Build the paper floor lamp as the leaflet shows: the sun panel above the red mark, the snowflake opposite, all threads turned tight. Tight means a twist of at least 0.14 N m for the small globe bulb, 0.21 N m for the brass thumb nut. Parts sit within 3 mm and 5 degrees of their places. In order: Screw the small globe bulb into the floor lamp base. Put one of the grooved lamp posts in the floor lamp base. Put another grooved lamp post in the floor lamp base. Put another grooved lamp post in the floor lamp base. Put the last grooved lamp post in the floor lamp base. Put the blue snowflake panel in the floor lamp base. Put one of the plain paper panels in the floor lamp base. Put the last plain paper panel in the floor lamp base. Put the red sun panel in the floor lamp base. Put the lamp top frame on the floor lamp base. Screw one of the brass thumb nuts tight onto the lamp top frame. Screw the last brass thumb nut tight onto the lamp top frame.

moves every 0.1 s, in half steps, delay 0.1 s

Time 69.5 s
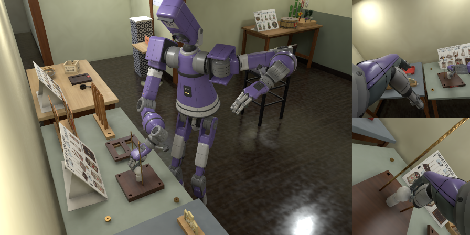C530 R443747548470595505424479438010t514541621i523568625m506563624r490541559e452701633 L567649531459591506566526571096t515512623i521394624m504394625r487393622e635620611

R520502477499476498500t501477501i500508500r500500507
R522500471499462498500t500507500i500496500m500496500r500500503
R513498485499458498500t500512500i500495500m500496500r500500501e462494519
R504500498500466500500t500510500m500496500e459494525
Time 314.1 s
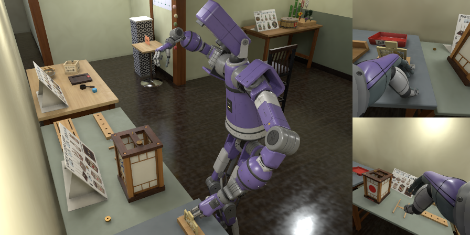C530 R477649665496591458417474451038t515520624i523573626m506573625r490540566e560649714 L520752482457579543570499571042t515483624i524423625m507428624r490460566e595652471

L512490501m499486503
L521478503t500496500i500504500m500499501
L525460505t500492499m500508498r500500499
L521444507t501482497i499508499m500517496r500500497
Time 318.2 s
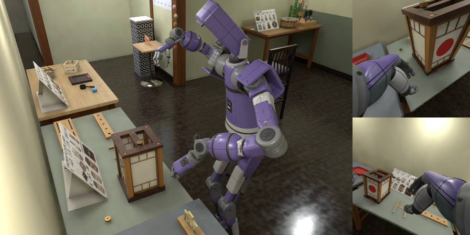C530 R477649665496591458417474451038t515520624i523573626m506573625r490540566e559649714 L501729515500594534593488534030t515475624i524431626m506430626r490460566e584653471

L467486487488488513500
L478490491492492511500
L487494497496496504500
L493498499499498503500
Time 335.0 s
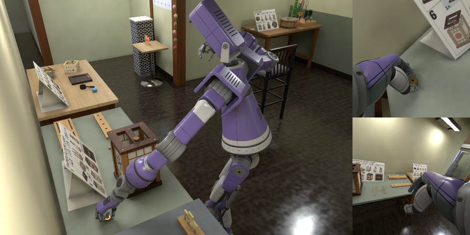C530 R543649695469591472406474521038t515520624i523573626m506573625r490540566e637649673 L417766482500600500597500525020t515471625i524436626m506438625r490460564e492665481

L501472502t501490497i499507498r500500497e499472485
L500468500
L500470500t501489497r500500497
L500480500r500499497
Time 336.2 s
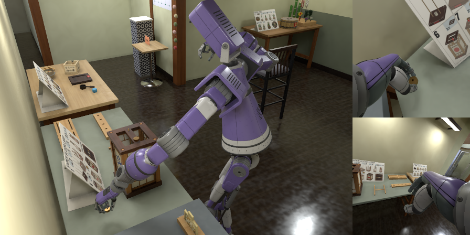C530 R543649695469591472406474521038t515520624i523573626m506573625r490540566e637649673 L419748484499600500597501525019t515471624i524436626m506438625r490457556e496651471

L528398515502498499500
L528396515
L526398516
L526398516502498499500
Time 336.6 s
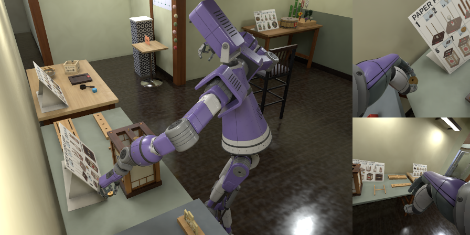C530 R543649695469591472406474521038t515520624i523573626m506573625r490540566e637649673 L424729487499600501596501526019t515471624i524436626m507438625r490457556e503640465

L527394518
L528396520502498499500
L528398529502496499500
L525402541504494498500e527482491
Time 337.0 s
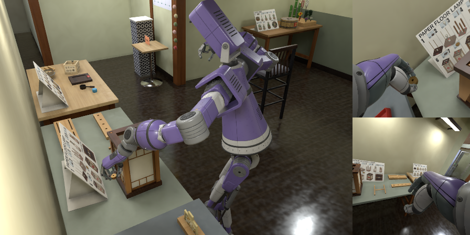C530 R543649695469591472406474521038t515520624i523573626m506573625r490540566e637649673 L430706491499600501596501528019t515471624i524436626m507438625r490457556e512630460

L523412555503492496500
L521420570502488499500
L518436585502484499500
L513452594502482499500
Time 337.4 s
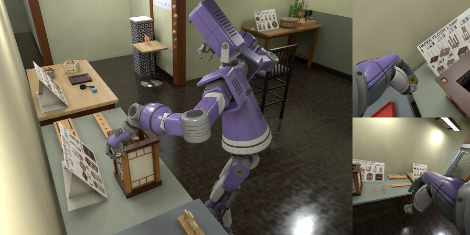C530 R543649695469591472406474521038t515520624i523573626m506573625r490540566e637649674 L436687506499600503593500537019t515471624i524436626m507438625r490457556e512629460

L509468603501480497500
L506482611501478497500
L503492614502478499500e395554577
L502498613502476499500e400548590
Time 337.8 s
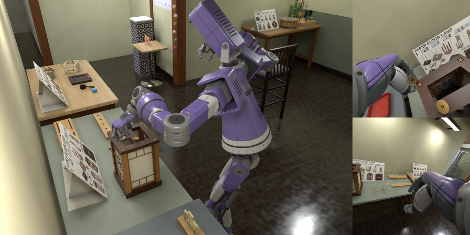C530 R543649695469591472406474521038t515520624i523573626m506573625r490540566e637649674 L437682525499600503587499549019t515471624i524436626m507438625r490457556e499637467

L502500611500474500500e404542604
L502504608500470500500e413510608
L503502601502466499500e425460605
L502498589502462499500t503486496m499505498e438430600
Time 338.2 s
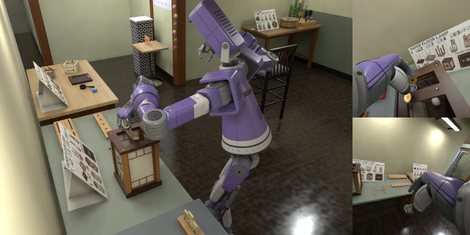C530 R543649695469591472406474521038t515520624i523573626m506573625r490540566e637649673 L438682549498600504575499566019t515471624i524436626m507438625r490457556e478644488

L500498563500458500500e455432589
L497498539500452500500e471442572
L497504517500450500500e483458555
L498514505500452500500e489472541
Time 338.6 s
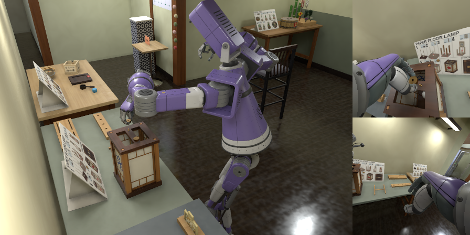C530 R543649695469591472406474521038t515520624i523573626m506573625r490540566e637649674 L438682561497600503549499587019t516471624i524436626m506438625r490457556e468630507

L497524499500464500500e494484528
L497530499501476502500e496490520
L500526500e498496510
L500512500500498500500e499500503
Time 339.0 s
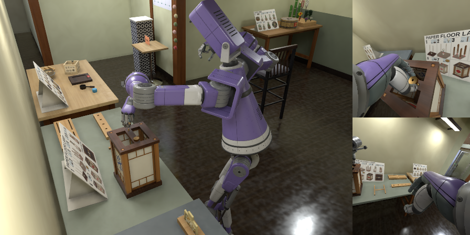C530 R543649695469591472406474521038t515520624i523573626m506573625r490540566e637649673 L437688561495600502527499596019t516471624i524436626m506438625r490457556e467626515

hold
hold
hold
L502508499
L502514499500498500500e500496504
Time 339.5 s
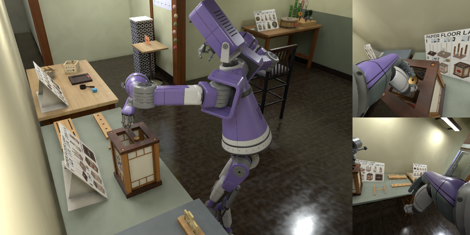C530 R543649695469591472406474521038t515520624i523573626m506573625r490540566e637649673 L437688561495600502527499596019t516471624i524436626m506438625r490457556e467626515

L499516498e499490507
L500512500e499490507
Lt501486496i499510497m500504499
L500500500
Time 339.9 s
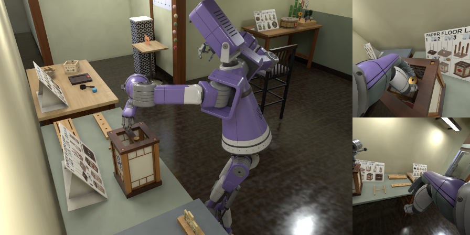C530 R543649695469591472406474521038t515520624i523573626m506573625r490540566e637649673 L438691561495600502526499597019t516471624i524436626m506438625r490457556e466625516

hold
hold
hold
L501508502497500504500
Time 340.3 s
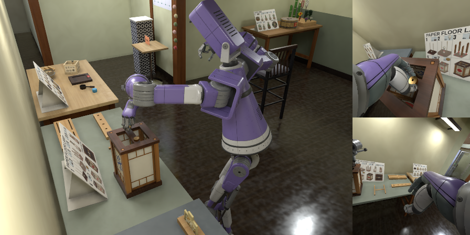C530 R543649695469591472406474521038t515520624i523573626m506573625r490540566e637649673 L438691561495600502526499597018t515471624i525436626m506438625r490457556e466625516

L501514502496504504500e499492512
L500510500496524502500e503480501
L500502500498550501500e508480476
L499502498500578500500
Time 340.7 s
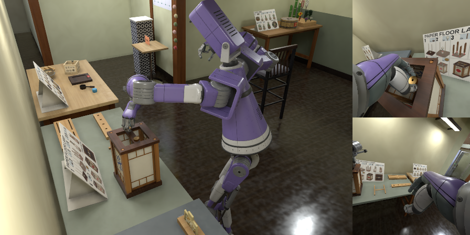C530 R543649695469591472406474521038t515520624i523573626m506573625r490540566e637649673 L437693561494600500533502594018t515471624i525436626m506438625r490457556e467623516

L496502497502600499500
L496502497502612499500
L496502497500614500500
L497502499500616500500e557512395
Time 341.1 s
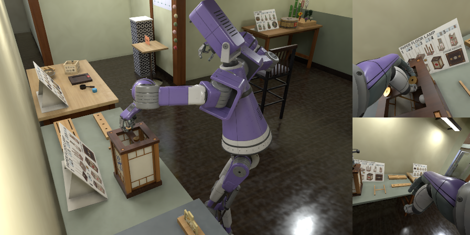C530 R543649695469591472406474521038t515520624i523573626m506573625r490540566e637649673 L437693560496600505590501543018t515471624i525436625m506438625r490457556e474623495

L497502499500612500500
L497502499500606500500
L497504499502596499500
L498504501502586499500e528502471
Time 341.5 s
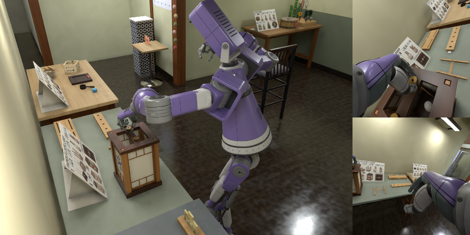C530 R543649695469591472406474521038t515520624i523573626m506573625r490540566e637649673 L437693560500600505596501474018t515471624i525436625m506438625r490457556e483625482

L498502501502574499500
L498502501501568497500
L498504501500566500500e495518503
L498502501500568500500e488534508
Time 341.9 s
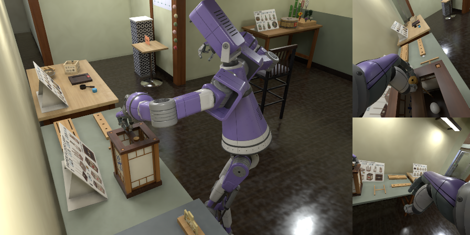C530 R543649695469591472406474521038t515520624i523573626m506573625r490540566e637649673 L436693560504600504561501421018t515471624i524436625m506438625r490457556e486626478

L498502501499572498500e481540516
L499502503501574497500e475538526
L499502503502568499500
L499502503500560500500
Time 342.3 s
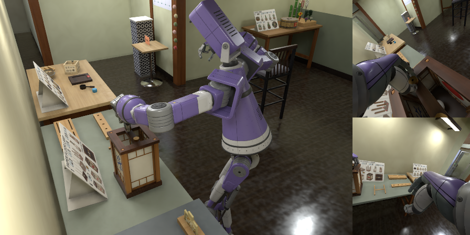C530 R543649695469591472406474521038t515520624i523573626m506573625r490540566e637649673 L436693561506600502520501402018t515471624i525436625m506439625r490457556e483632481

L501502502500536500500
hold
L500502500499502498500
hold
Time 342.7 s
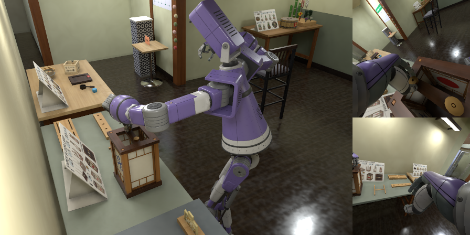C530 R543649695469591472406474521038t515520624i523573626m506573625r490540566e637649673 L436693561506600501491502400018t515471624i525437625m506439625r490457556e479634486

hold
Lt502489497i498508498m500502499
L502502499498498501500t501496499i499503499m500501499
L504502498497478508500t500501500i500499500m500499500
L506500499496454513500t500501500m500499500
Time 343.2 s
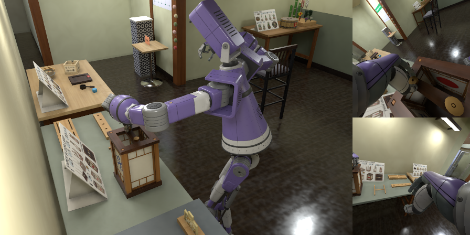C530 R543649695469591472406474521038t515520624i523573626m506573625r490540566e637649673 L436693561505600500494501400019t515472624i524436625m506439625r490457556e480634484

L506498499498436510500t500502500i500498500m500498500
L503498501500426504500t501502500i500498500m500498500
L500498500501422502500t501504500i500495500m500495500r500500501
L500500500500420500500t500502500m500494500r500501505
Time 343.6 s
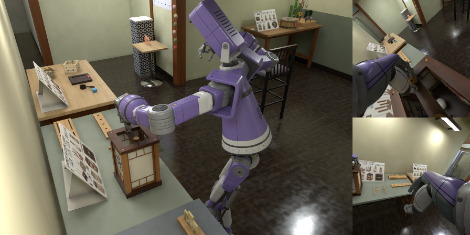C530 R543649695469591472406474521038t515520624i523573626m506573625r490540566e637649673 L437693561500600499534499406024t515474624i524434625m506435625r490457556e485633479

L500500500500420500500r500503506
L499498503501418502500i499499500m501498500r500503507
L499498503501410502500r500501505
L498500501501398502500r500500504
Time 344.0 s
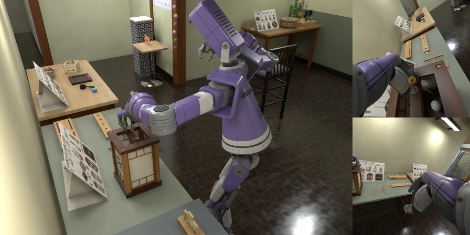C530 R543649695469591472406474521038t515520624i523573626m506573625r490540566e637649673 L437693561500600499581499441031t515476624i524430625m506429625r490460562e486633478

L498500501500392500500
L498500501500388500500
L500500500498388501500r500500501e443504593
L500500500498386501500
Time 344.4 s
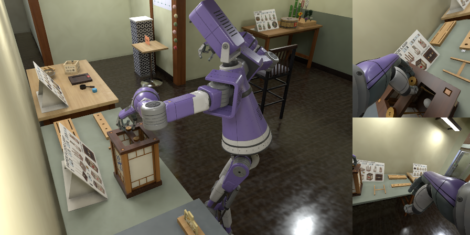C530 R543649695469591472406474521038t515520624i523573626m506573625r490540566e637649673 L437693561500600501599500515031t515476624i523430625m507430625r490460565e476634490

L501502502497386499500e458484599
L503502501499388498500t500498500i500503500m500503500e467454599
L500498500497410499500t500495500i500505500m500505500e481444579
L502498499497436499500i500505500m500505500e490458556
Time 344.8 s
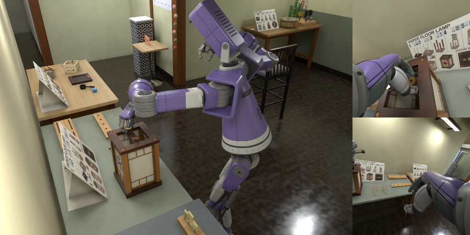C530 R543649695469591472406474521038t515520624i523573626m506573625r490540566e637649673 L437694561499600501554500584031t515476624i523431625m507430625r490460566e467630511

L502498499499464498500t500496500i500505500m500505500
L500500500499486498500t500496500i500505500m500501500
Lt500497499i500502499m499502499
Lt501491498i499503499m499504498r500499498
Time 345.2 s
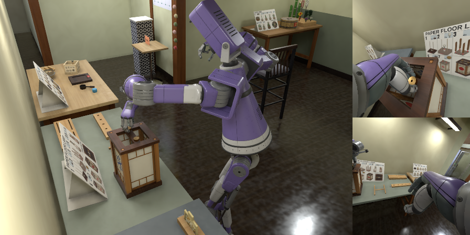C530 R543649695469591472406474521038t515520624i523573626m506573625r490540566e637649673 L437693561500600500526500597022t515473625i524436626m507435626r490460566e466625518

Lt502488497i499505498m499506498r500500497
Lt501491498i499504499m500504499
Lt501491498i499506499m500505499r500500497
Lm500505498r500500497
